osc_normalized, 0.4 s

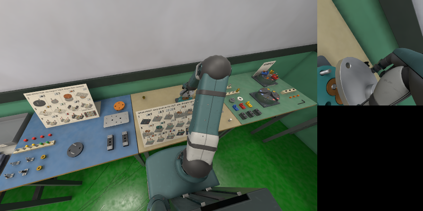R 614 -226 135, 2 -34 -94, 100 3 1, 59, tips 15 -4 125, 16 96 127, 6 45 62. Base. Camera 13 158 818, 59 -12 -80, -20 -98 0

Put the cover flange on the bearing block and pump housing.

[0.001, -0.009, -0.096, 0.025, -0.018, -0.042, 0.08, 0.000, 0.000, 0.000, 0.000, 0.000, 0.000, 0.000, 0.000, 0.000, 0.000, 0.000, 0.000]
